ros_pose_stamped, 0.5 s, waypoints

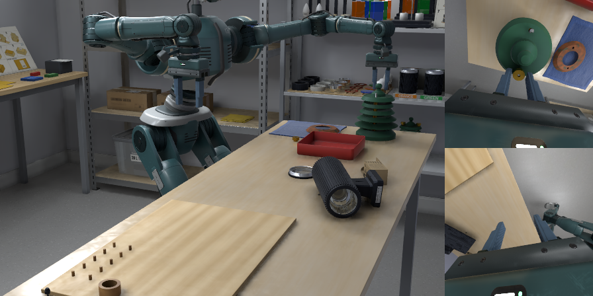R 443 -409 988, 0 0 -100, -99 -17 0, 61. L 521 461 933, 1 -2 -100, -92 -40 -1, 30. Base. Camera 1691 -1503 1311, -69 67 -27, 70 71 -1
right_pose: {position: {x: 0.4433, y: -0.4086, z: 0.9882}, orientation: {x: 0.763, y: -0.646, z: 0.000, w: 0.002}}
right_gripper: {position: 0.0607}
left_pose: {position: {x: 0.5214, y: 0.4607, z: 0.9326}, orientation: {x: 0.837, y: -0.547, z: 0.010, w: 0.003}}
left_gripper: {position: 0.0302}
base: {forward: 0.0000, left: 0.0000, turn_left: 0.000}

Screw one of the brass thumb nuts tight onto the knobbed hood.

right_pose: {position: {x: 0.4435, y: -0.4085, z: 0.9886}, orientation: {x: 0.763, y: -0.646, z: 0.001, w: 0.002}}
left_pose: {position: {x: 0.5212, y: 0.4607, z: 0.9299}, orientation: {x: 0.980, y: -0.200, z: 0.010, w: 0.002}}
base: {forward: 0.0000, left: -0.0001, turn_left: 0.000}
